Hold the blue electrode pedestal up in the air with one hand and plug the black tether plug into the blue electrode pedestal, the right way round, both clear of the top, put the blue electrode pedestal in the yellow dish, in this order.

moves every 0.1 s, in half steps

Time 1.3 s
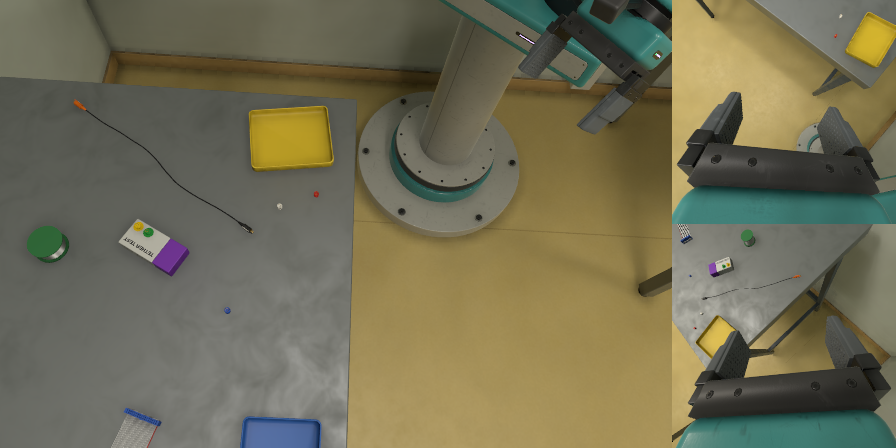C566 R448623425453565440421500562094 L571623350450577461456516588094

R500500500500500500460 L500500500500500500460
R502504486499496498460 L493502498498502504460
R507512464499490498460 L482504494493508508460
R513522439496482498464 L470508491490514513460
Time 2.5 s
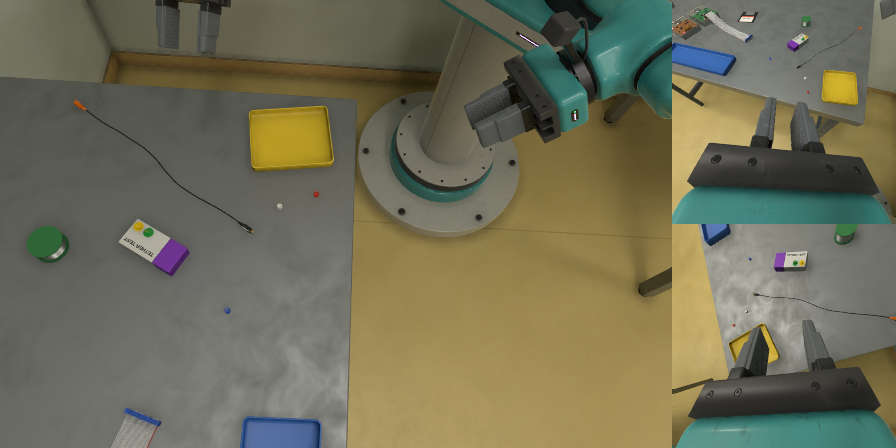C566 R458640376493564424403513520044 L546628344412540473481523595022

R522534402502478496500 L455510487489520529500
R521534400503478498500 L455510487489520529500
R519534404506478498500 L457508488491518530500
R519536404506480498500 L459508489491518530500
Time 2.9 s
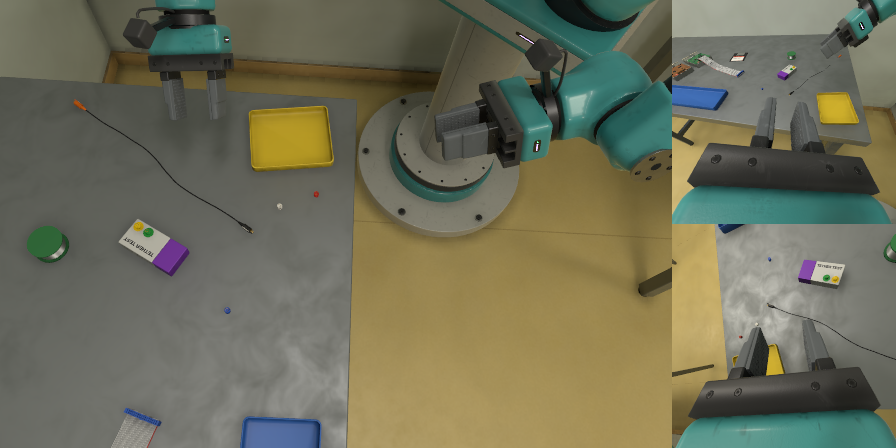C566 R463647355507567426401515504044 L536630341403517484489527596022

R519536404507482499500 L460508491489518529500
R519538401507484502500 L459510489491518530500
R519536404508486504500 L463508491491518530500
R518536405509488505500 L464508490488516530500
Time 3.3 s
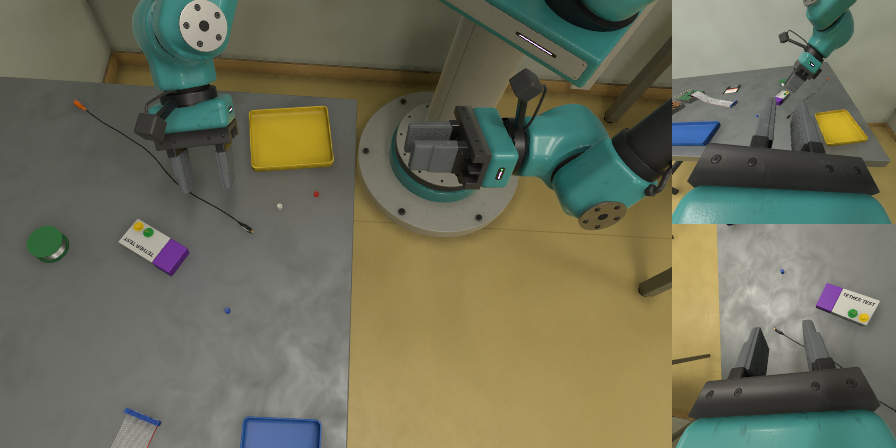C566 R467655333515572433401514492044 L527632339400494497495532595022

R518534405508490507500 L465508491488516530500
R517538401509492508500 L465508491488516530500
R516536404509494511500 L467506493488516530500
R514534408507498512500 L469508493489516529500
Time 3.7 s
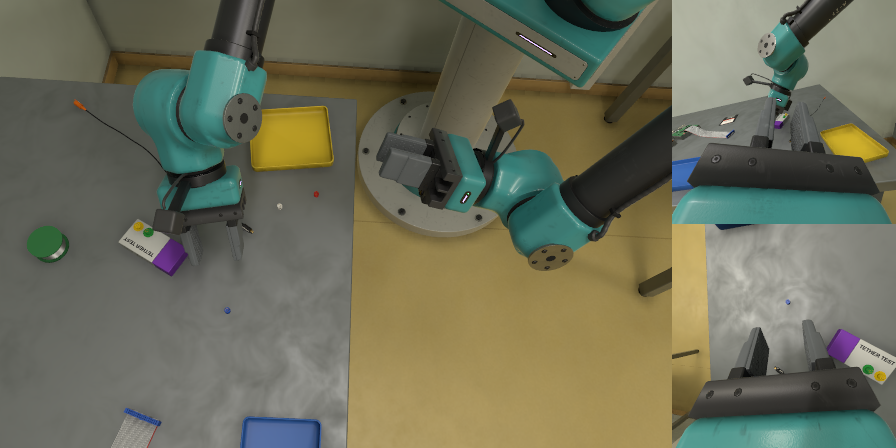C566 R470663312514578439401508487044 L519633337405472511499540592022

R512530417504500512500 L475506494490514526500
R510524431501502512500 L481504495490510520500
R507520447500502510500 L485504497492508516500
R504510469 L492502499
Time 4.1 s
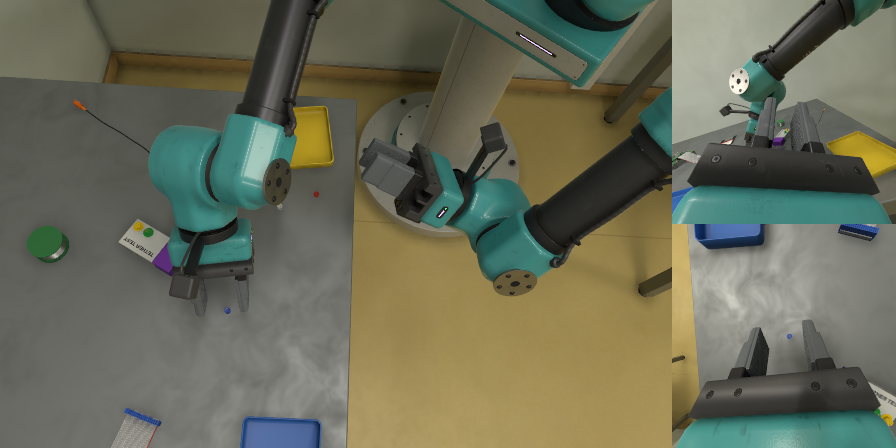C566 R472668298508580441401501488044 L515634336411460520500545589022

L497502500498502504500
R499498498498502501500
hold
hold
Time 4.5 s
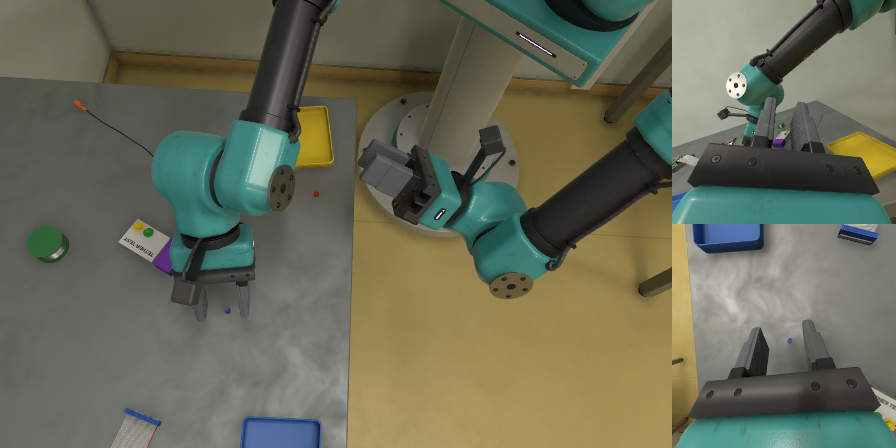C566 R472668297507580440401500489044 L515634336411459521499546589022

hold
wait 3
R498516497500498500478
R496532495
R498530497
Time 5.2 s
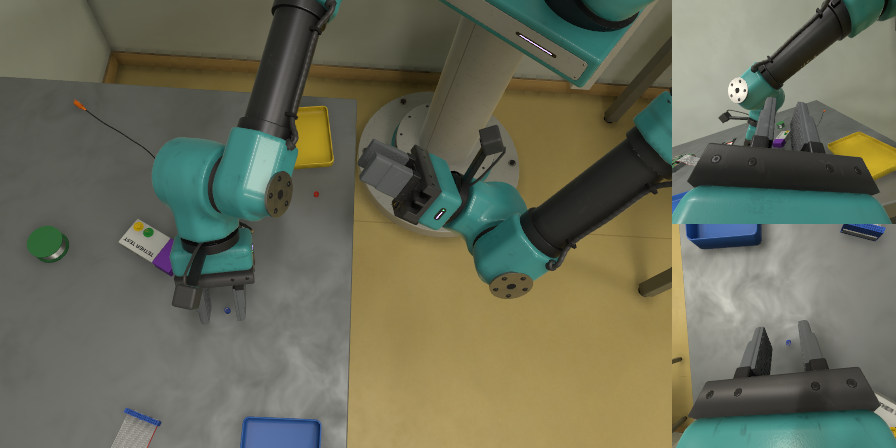C566 R472672297507580441401500488031 L515634336411459521499546589022

R499516498
R499508498
hold
hold
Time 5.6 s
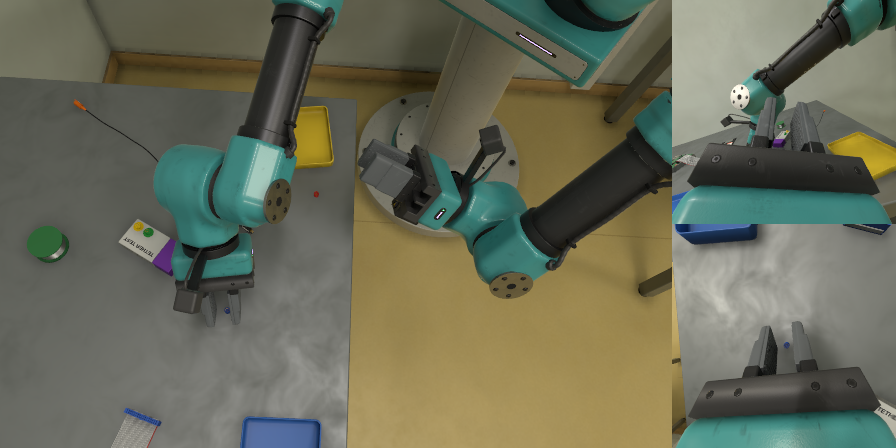C566 R471674297507580440401500488022 L515634336411459521499546589022

R500500500
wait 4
R500502500
R500506500
R501508502
R501508502
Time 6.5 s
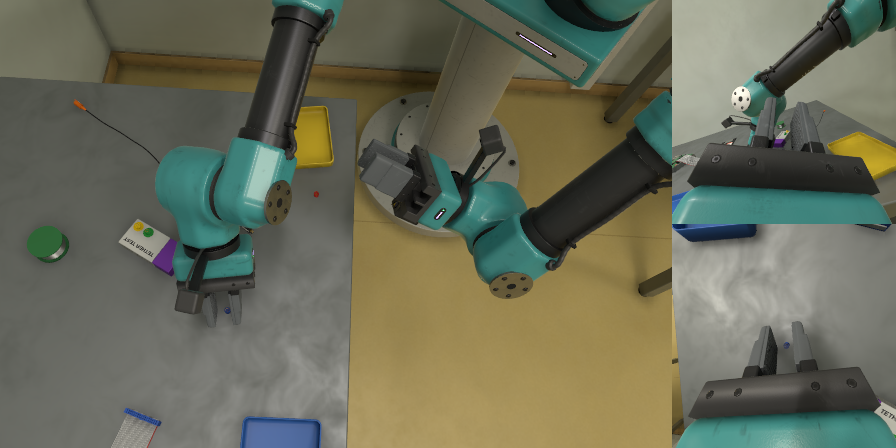C566 R472676297507580440401500488022 L515634336411459521499546589022

R500508500
R500510500
R500510500
R500508500
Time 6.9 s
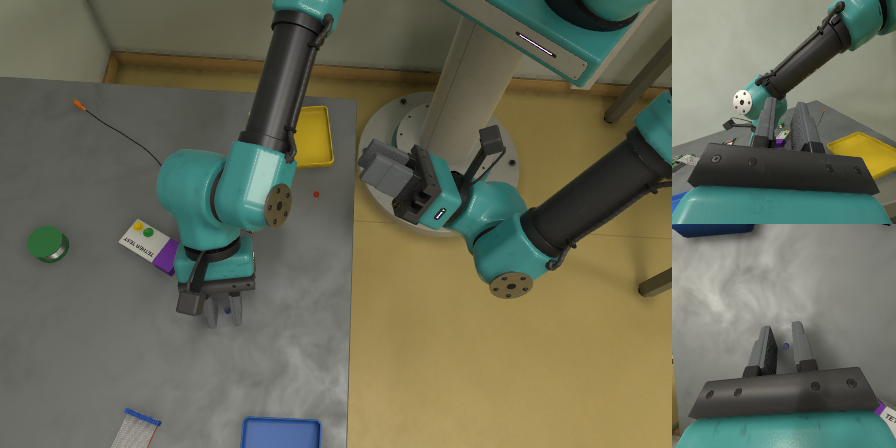C566 R471678297507580440401500488022 L515634336411459521499546589022

R502508499
R502508499
R500510500
R500500500
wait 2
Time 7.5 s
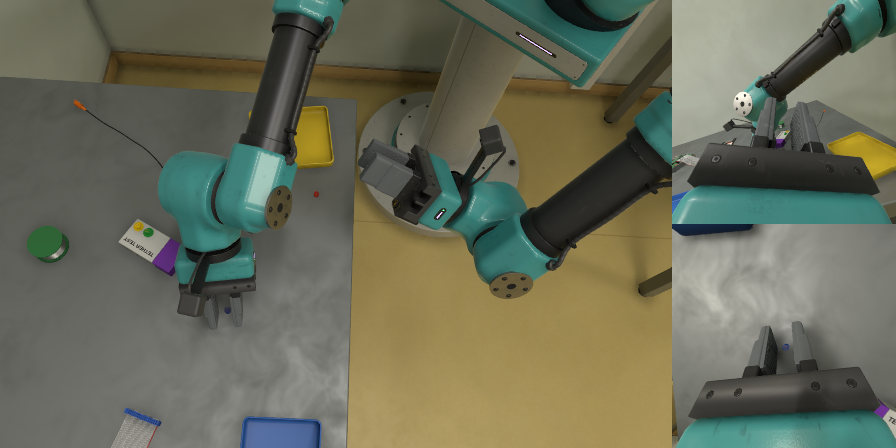C566 R472678297507580440401500488022 L515634336411459521499546589022

hold
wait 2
R500496500500500500494
R500492500500500500478
hold
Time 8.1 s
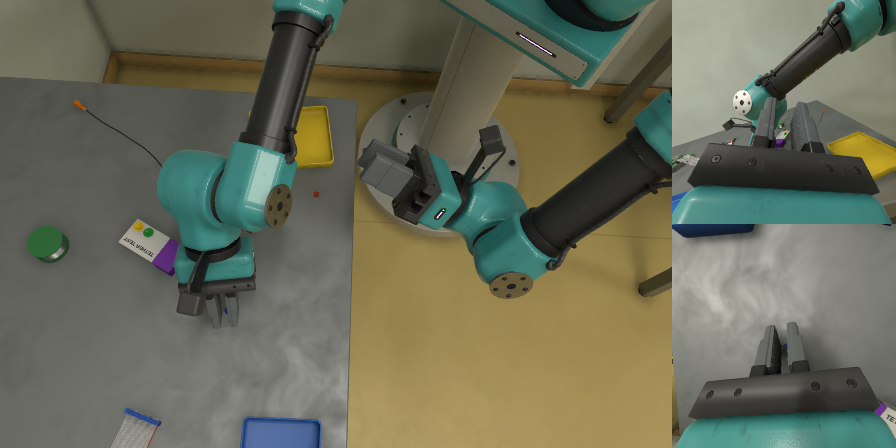C566 R472677297507580440401500488008 L515634336411459521499546589022

hold
hold
hold
hold
R502480506498500497500 L497498500
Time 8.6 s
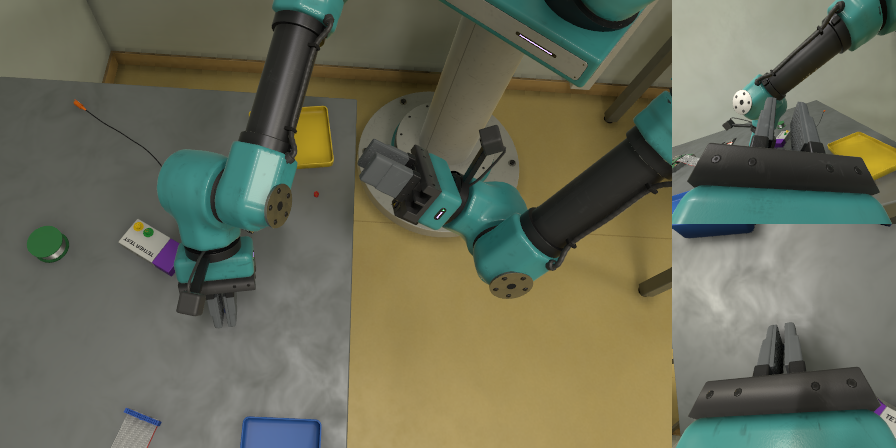C566 R472677297508580440401500488007 L515634336411459521499546589022

R507460512495500491500 L493496501497498500500
R515448526494498479500 L488494504494498502500
R524448540492494471500 L485494504494498502500
R524442544490494467500 L484492502493496501500
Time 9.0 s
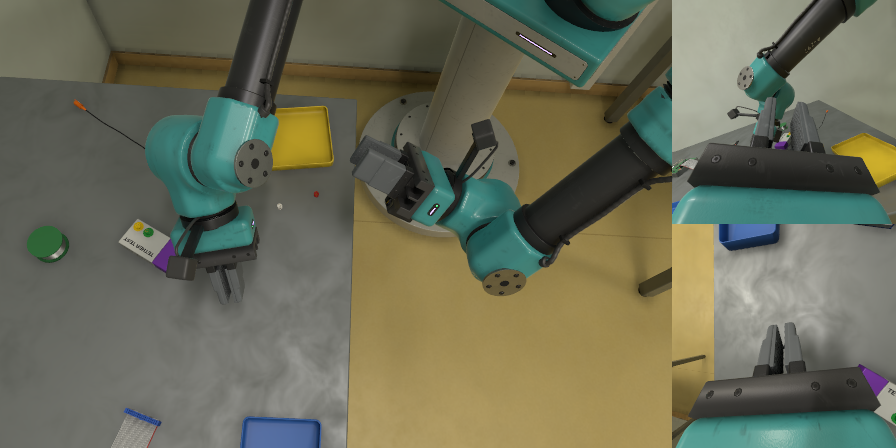C566 R476666303521574436402515486007 L513633337411459521498549587022

R526444546490494465500 L484492502493496501500
R526444546489494463500 L484492502494496502500
R526442546490494465500 L484494502494496502500
R526442546490494465500 L484492502493496501500
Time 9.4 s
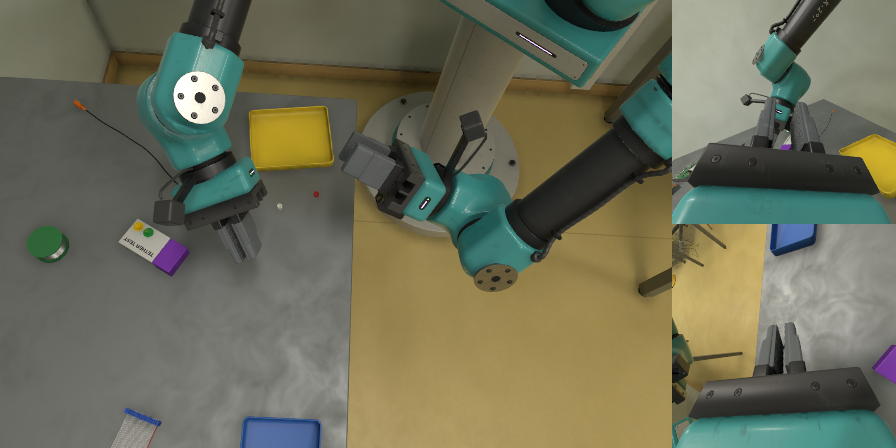C566 R482653313541560432410539480007 L509631337411459520494554584022

R526442546489494463500 L482492504493498501500
R524444544489494466500 L482492504496498501500
R523442546489494466500 L482492504496498501500
R524440547487494464500 L480490503
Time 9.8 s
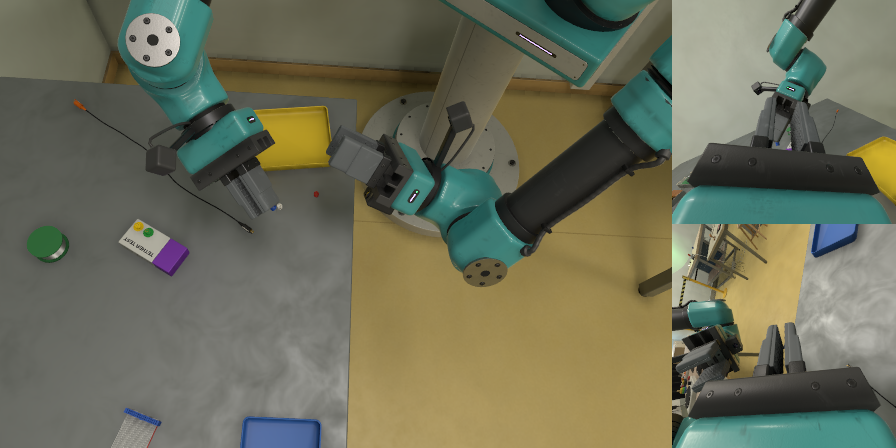C566 R487641323557541429423558473007 L505629338411460521493557582022

R522442548487494464500 L480492503
R523442546490494465500 L482492504
R523442546490494465500 L485494504
R519446544490494467500 L488494504
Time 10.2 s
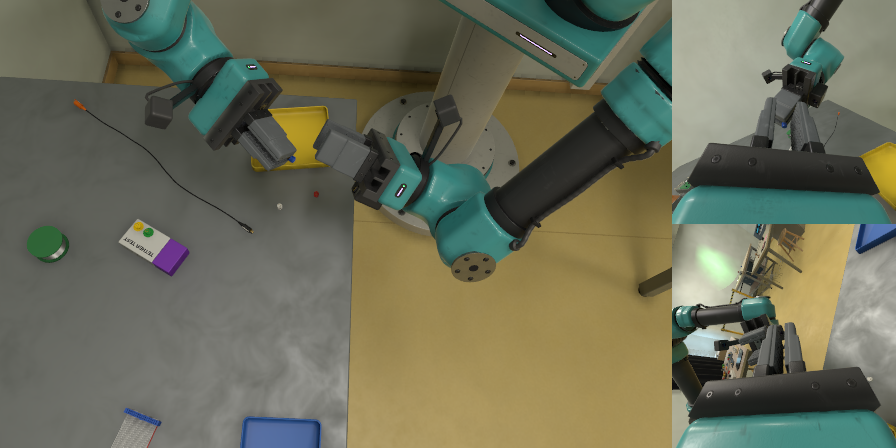C566 R492628333567520429441573465007 L501628339411460521493557582022

R518452539489494470500 L491496502
R513462530493496478500
R509474521495498484500
R506486511495498491500
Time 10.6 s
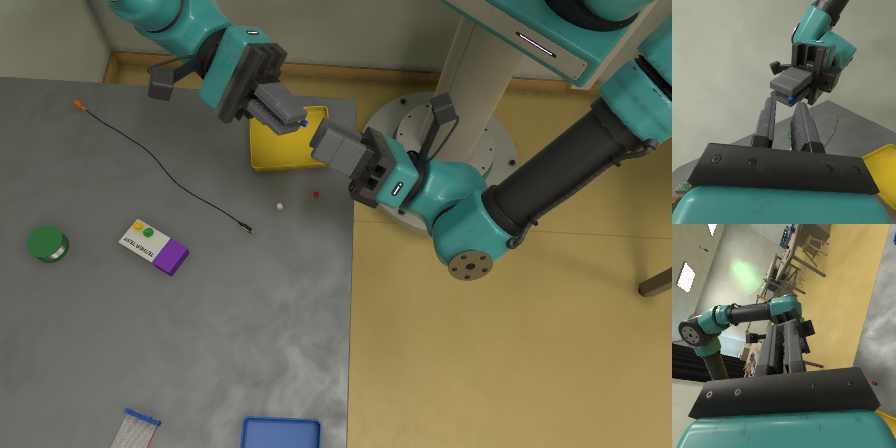C566 R495621339571506430454579460007 L501627339411460521493557582022

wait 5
R500500500
hold
hold
L482500509500498500494
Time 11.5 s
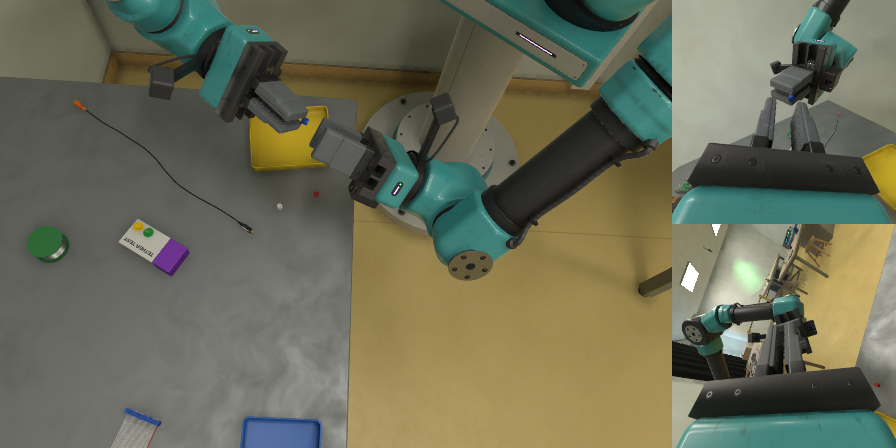C566 R495621339571505430454579459007 L501627339411460521493557582022

L467498516
L474498512
hold
R500500500 L500500500
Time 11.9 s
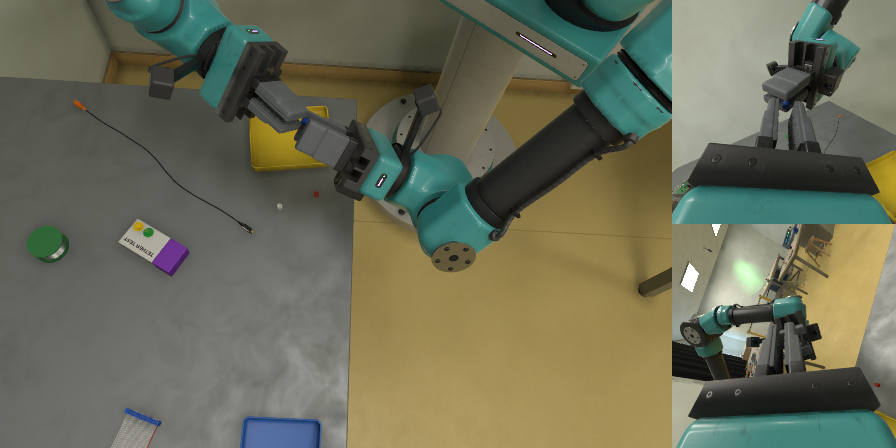C566 R495621339571505430454579459007 L496627342411460520492557582016

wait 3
L498498501
L496498501
L493498501
L493496501
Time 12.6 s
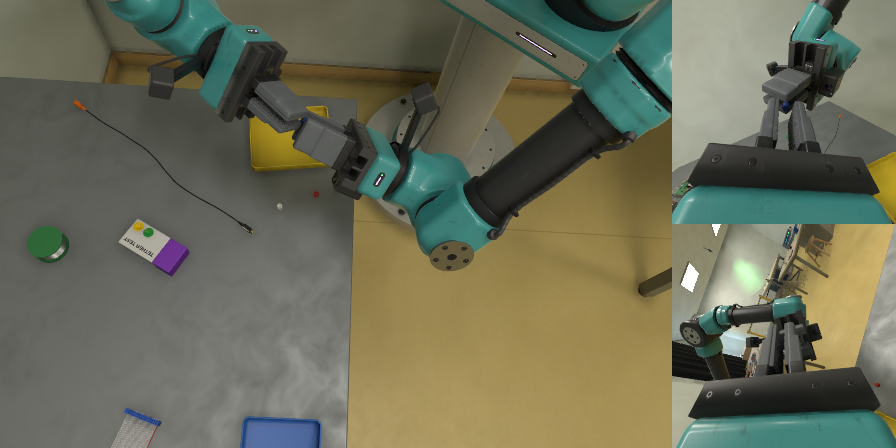C566 R495621339571505430454579459007 L495627342411460520492557582016

L494496502
L494496502
L491498502
R500500500 L500500500
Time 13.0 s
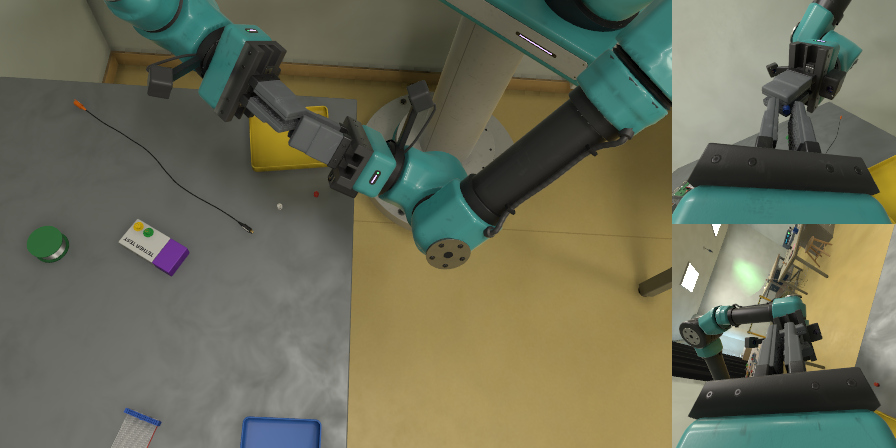C566 R495621339571505430454579459007 L494626342411459520492557582016

hold
hold
hold
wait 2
L504504499
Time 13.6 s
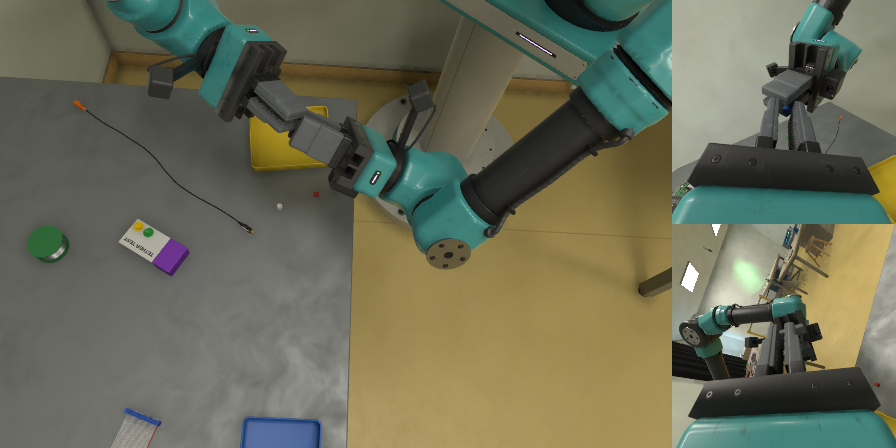C566 R495621339571505430454579459007 L494626342411460520492557582016

L507506499500500500484
L506504501
L503500500
hold
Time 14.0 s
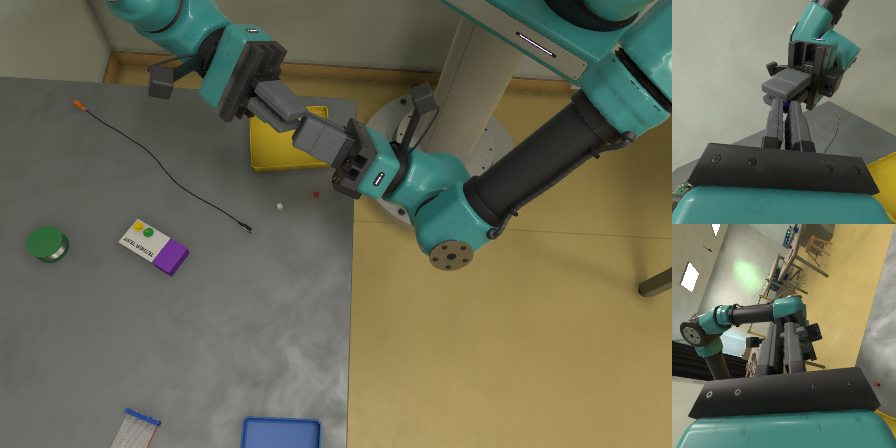C566 R495621339571505430454579459007 L495627342411460520492557582007

hold
hold
R500500500500500500510
R500500500500500500509
L500500500
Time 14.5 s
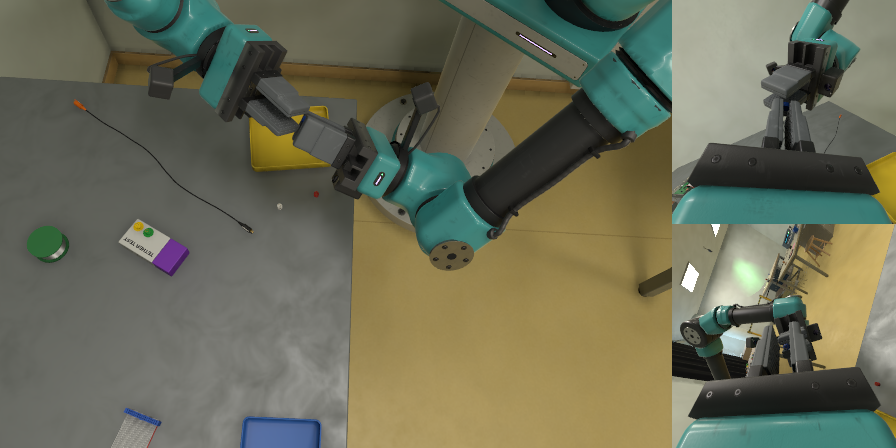C566 R495621339571505430455579459016 L496627342411460520492557582007

hold
R497500502500498500504
R489498509502496503500
R491502517506488508500
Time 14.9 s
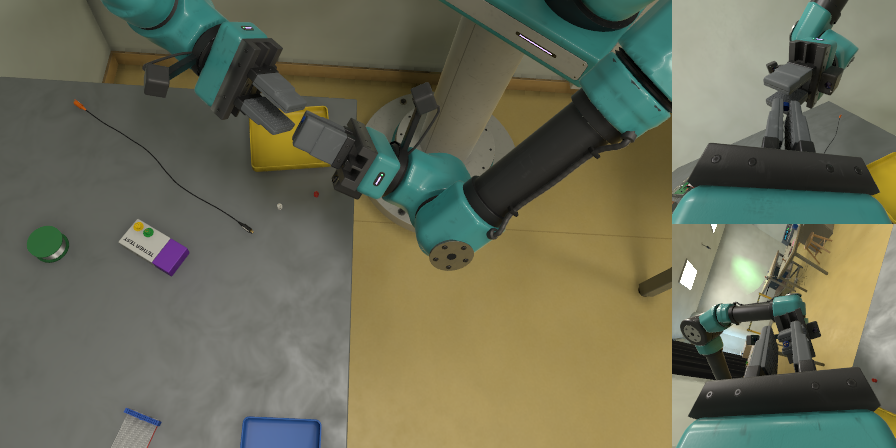C566 R494621341573507432454579459020 L495627342411460520492557582007

R501508530511478511500
R508516537515472513500
R508518539517470515500
R507518538518470516500
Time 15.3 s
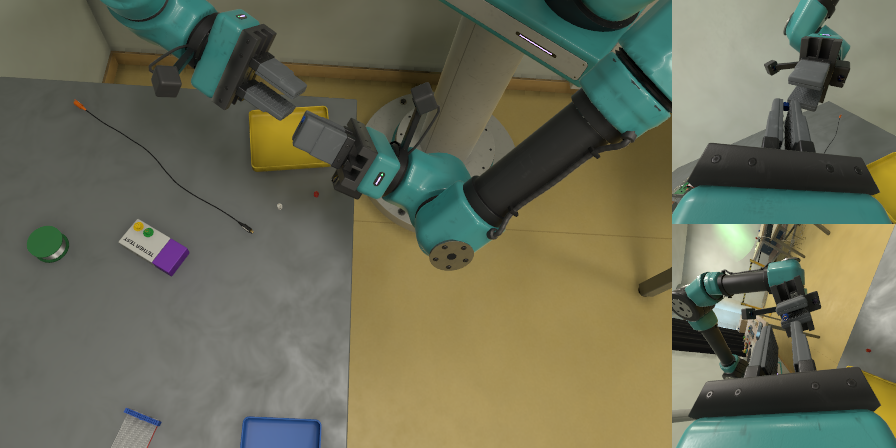C566 R495624349584522450455579459020 L495627342411460520492557582007

R508518539518470516500
R508518539518470516500
R508518539518470516500
R518518529515474513500
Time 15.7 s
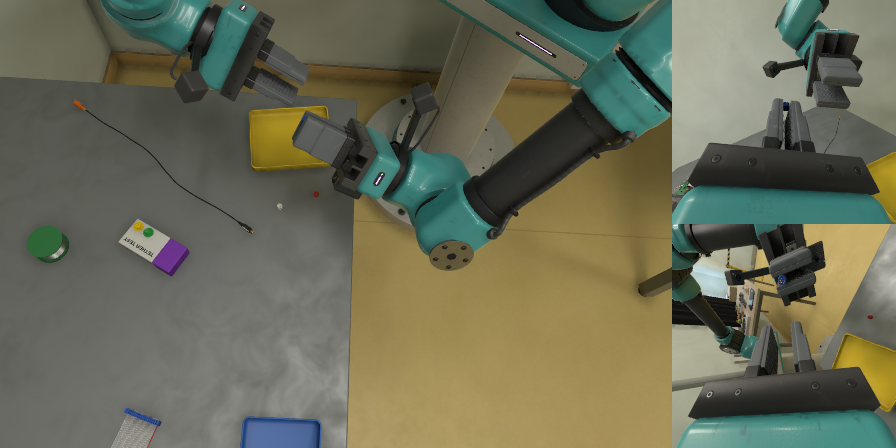C566 R497628357589538473454579459020 L495627342411460520492557582007

R533522513509484508500
R542524502505492504500
R543522494
R537516492500498500500
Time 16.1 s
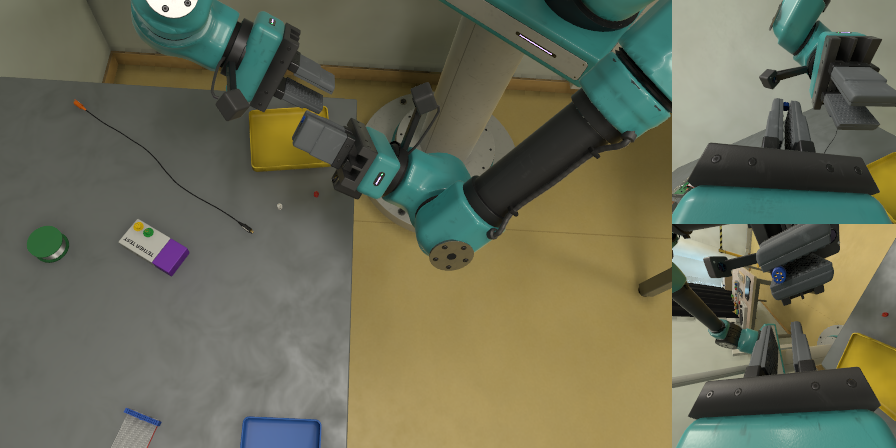C566 R506633357589540479454579459020 L495627342411460520492557582007

R528512493
R518508496
hold
R502500499
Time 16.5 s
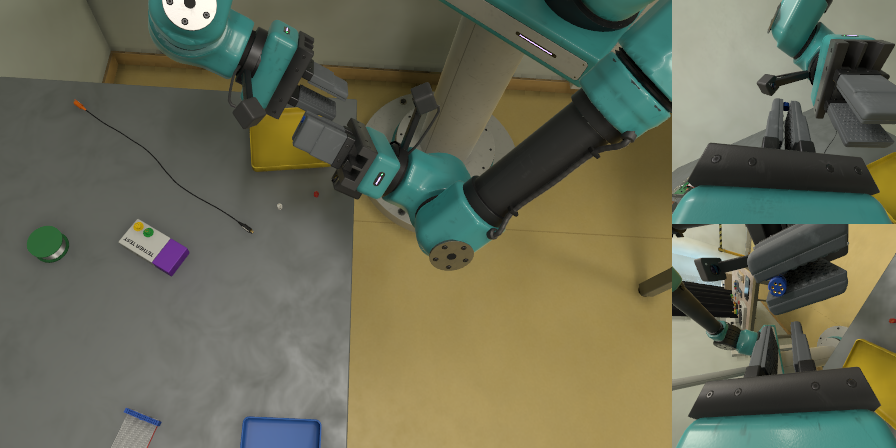C566 R509634356589540479455579459020 L495627342411460520492557582007

hold
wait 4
R482492504500500500510 L519508495
R466488506500500503500 L541518491
R458498502499496511500 L557528489504502495500
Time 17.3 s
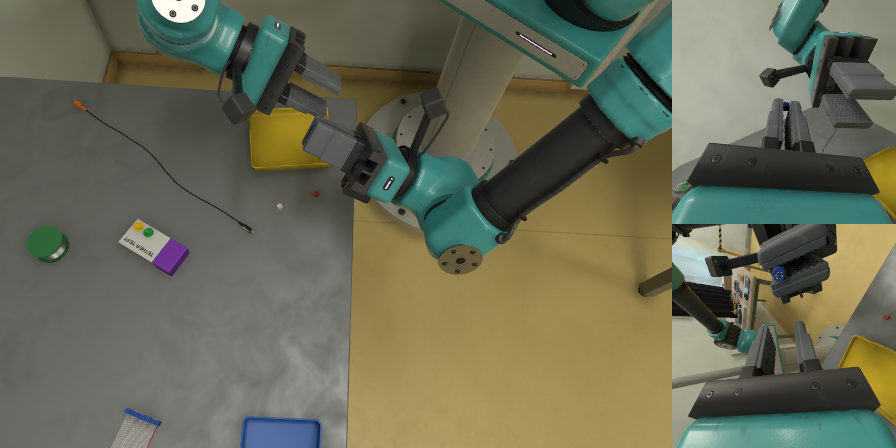C566 R505633357589541479454579459030 L500629341411460520492557582007

R459514494498492520500 L561532491509504488500
R467528487497490525500 L546526494512506480500
R476534486495488526500 L524516502516506475500
R481536482495488526500 L512512506518506471500
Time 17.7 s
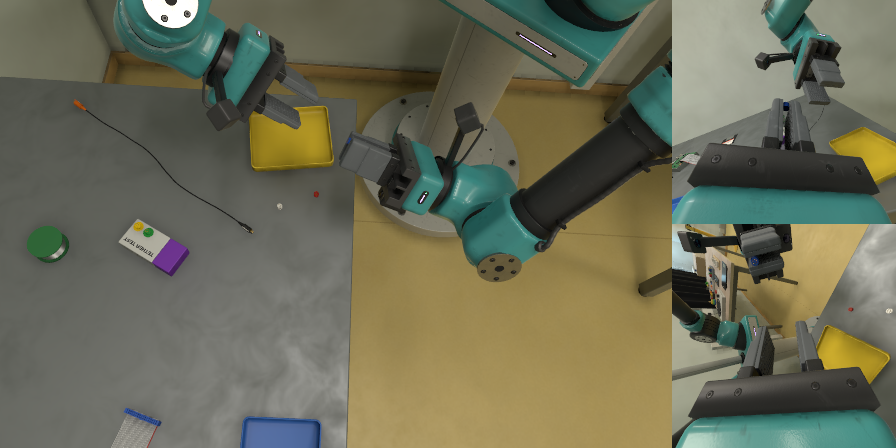C566 R498637355582555484444569453030 L510634340407470520502550587007

R481536482497488528500 L512512506519508470500
R479536483495488529500 L513512507519508470500
R479536483495490529500 L512512506519506470500
R479534483497490528500 L512512506519506470500
